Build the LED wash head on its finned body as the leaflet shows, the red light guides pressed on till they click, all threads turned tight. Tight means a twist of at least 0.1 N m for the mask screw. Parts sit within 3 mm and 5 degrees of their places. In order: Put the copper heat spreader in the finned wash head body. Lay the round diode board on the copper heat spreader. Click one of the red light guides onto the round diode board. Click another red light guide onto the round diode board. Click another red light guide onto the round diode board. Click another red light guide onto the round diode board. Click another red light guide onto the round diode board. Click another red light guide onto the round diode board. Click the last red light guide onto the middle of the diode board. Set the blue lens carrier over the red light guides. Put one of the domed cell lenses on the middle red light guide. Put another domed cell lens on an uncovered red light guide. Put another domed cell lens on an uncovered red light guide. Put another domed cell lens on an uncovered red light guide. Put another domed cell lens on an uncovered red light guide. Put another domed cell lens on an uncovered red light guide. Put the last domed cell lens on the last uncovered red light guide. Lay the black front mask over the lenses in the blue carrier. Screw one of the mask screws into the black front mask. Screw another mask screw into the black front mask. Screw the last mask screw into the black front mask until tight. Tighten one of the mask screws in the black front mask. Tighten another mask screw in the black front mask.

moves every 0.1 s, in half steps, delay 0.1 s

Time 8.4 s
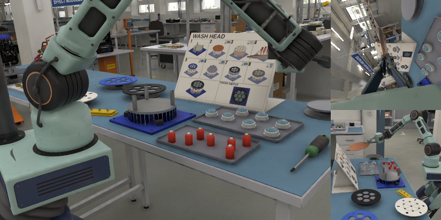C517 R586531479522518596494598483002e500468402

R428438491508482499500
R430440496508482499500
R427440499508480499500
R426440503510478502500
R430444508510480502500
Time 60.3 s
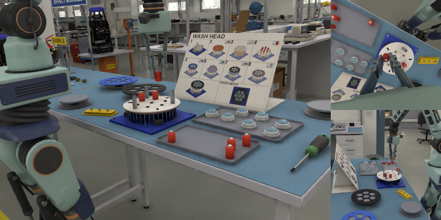C517 R496544502500600501400500502020e432418519

R436538554500470502500
R441560548500472500500
R450574540500476500500
R462574532502482500500
R478558519502490500500
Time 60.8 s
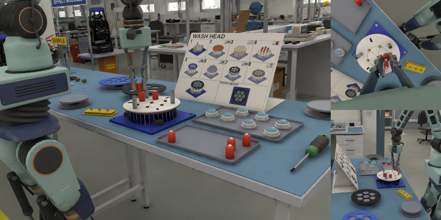C517 R479558516500600500403500476020e427417521

R493534505
R498514500
R498504500
hold
hold
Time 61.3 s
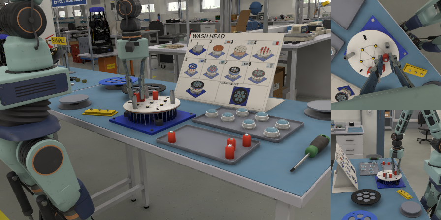C517 R477565517500600501404500473020e432420524

R502500500
R502500500500498500500
hold
hold
R500504500
R500510500
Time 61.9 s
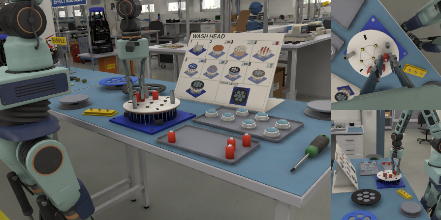C517 R478565517500600501404500473020e433420523

R500512500
R500514500
R500518502
R500522502
R500524500
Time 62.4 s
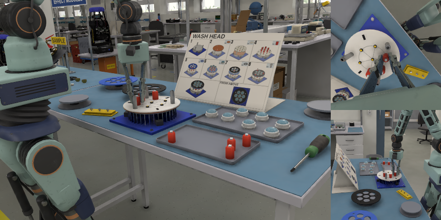C517 R478568517500600500404500473020e436421524

R500528500
hold
hold
R500522502
R500516502
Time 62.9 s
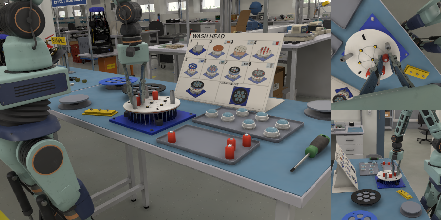C517 R478568517500600501404501473020e437421524

R500508500
R500498500
R500494500
R500490500
hold
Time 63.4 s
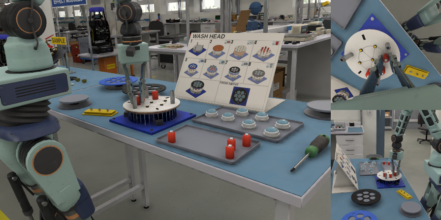C517 R478568517500600501404500473020e435421524

hold
hold
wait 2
R500500500
R500502500
R500504500
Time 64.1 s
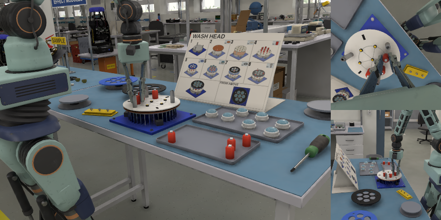C517 R478567517500600500404500473020e435421524

R500502500500500500510
R500500500
hold
hold
R500498500
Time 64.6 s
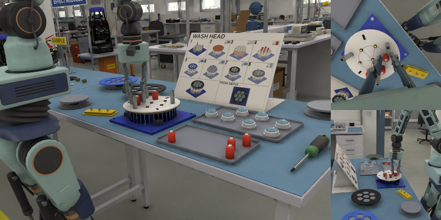C517 R478568517500600500404500473030e436421525

R500486500
R500470500
R503444496500504500500
R508428487498508500500
R518446467494516499500
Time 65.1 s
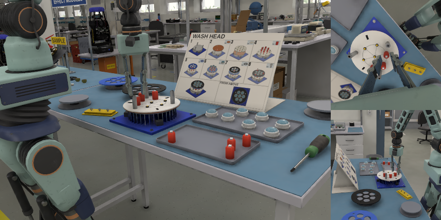C517 R478558517500600500403500475030e429418522

R529470448492524499500
R535490439490528498500
R536498435490532500500
R536500435490532500500
R538502434490532500500e541526530
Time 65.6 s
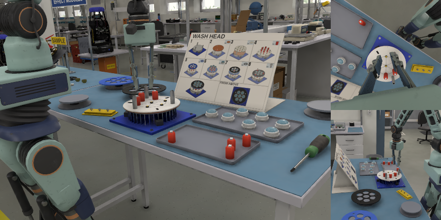C517 R486552501500600493400500499030e428417521

R538502432488532500500e547530531
R538502434487532502500
R536506435489532502500
R536514433489532502500
R536538435491532503500
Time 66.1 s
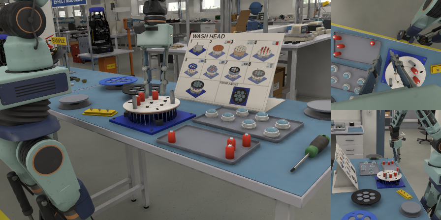C517 R496553483494599484405499530030e442426528

R533562439491530503500
R532574445491526503500
R529574450492524501500
R518556465494518499500
R512530480496510499500
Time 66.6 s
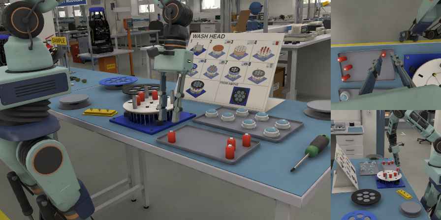C517 R505571468486597480416499554030e465445528

R505512493
R500504498
hold
R500500500
hold
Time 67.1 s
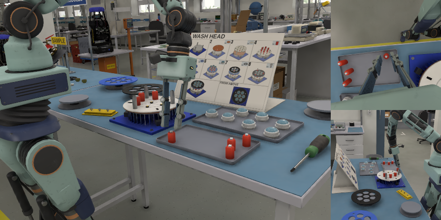C517 R506573466485597479417500556030e468449527

hold
R500506500
R500514500
R500526500
R500534500
R500530500
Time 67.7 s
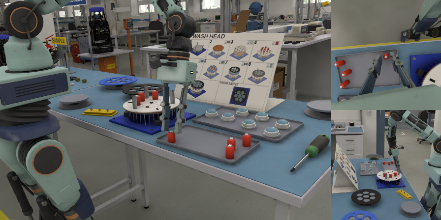C517 R506578466485597479417500556030e470451527

R502518500
R500508500
hold
hold
R500500500502500500469
hold
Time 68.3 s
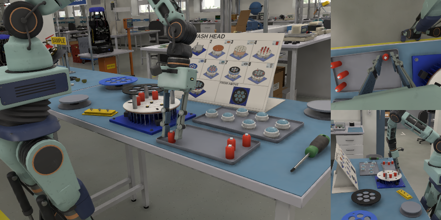C517 R506581466485597479417500556030e472453526

R502500500500500500500
hold
hold
hold
hold
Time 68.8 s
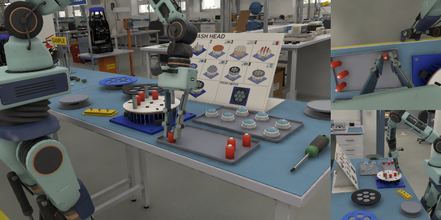C517 R506581466485597479417500556020e472453526

hold
R498488512500494500500
R497472528500484500500
R495444554500468500500
R492420580500452500500
R490406592500446500500
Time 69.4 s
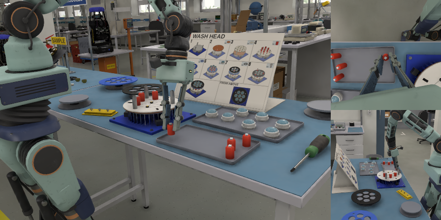C517 R506575473489597478410500545020e465446530

R491404596500442502500
R491414600500440502500
R490430602500440502500
R493460600500442502500
R493486600500440502500
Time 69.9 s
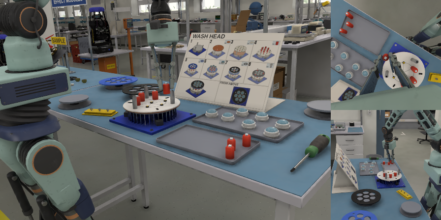C517 R503551499503597475400501491020e437427536

R493502598500442500500
R492514590500448500500
R493544562500464500500
R498572534502480500500
R500566512502492500500
